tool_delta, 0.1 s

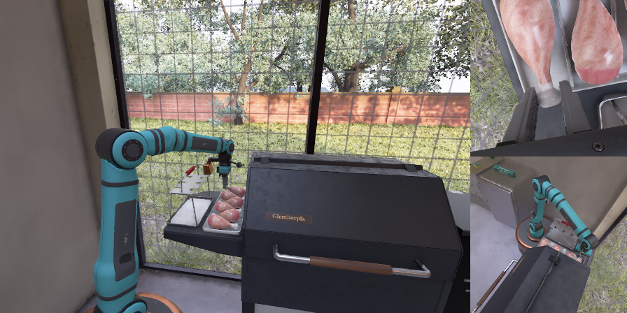R -52 469 1102, 0 100 0, -16 0 -99, 25. Base. Camera 1380, 0 26 97, 100 -1 0

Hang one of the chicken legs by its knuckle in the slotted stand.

R508496443503495501498 B500500500
